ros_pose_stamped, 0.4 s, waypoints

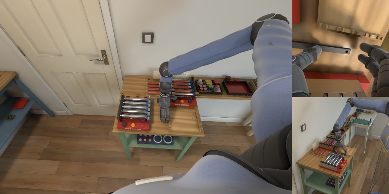R 575 -315 41, -15 3 -99, -96 22 16, 90, tips 0 -56 177, 15 55 178, -15 56 178. Base. Head -19 51. Camera 128 -32 869, 59 -20 -78, -33 -94 0
pose: {position: {x: 0.5750, y: -0.3154, z: 0.0407}, orientation: {x: 0.620, y: -0.780, z: -0.062, w: 0.050}}
gripper: {position: 0.0895}
thumb: {thumb_x: 0.0000, thumb_y: -0.0564, thumb_z: 0.1768}
index: {index_x: 0.0152, index_y: 0.0552, index_z: 0.1784}
middle: {middle_x: -0.0152, middle_y: 0.0560, middle_z: 0.1785}
base: {forward: 0.0000, left: 0.0000, turn_left: 0.000}
head: {pan: -0.333, tilt: 0.887}

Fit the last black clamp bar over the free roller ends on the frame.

pose: {position: {x: 0.5703, y: -0.3456, z: 0.0385}, orientation: {x: 0.616, y: -0.783, z: -0.064, w: 0.058}}
gripper: {position: 0.0910}
thumb: {thumb_x: 0.0000, thumb_y: -0.0581, thumb_z: 0.1774}
index: {index_x: 0.0152, index_y: 0.0546, index_z: 0.1778}
middle: {middle_x: -0.0152, middle_y: 0.0559, middle_z: 0.1786}
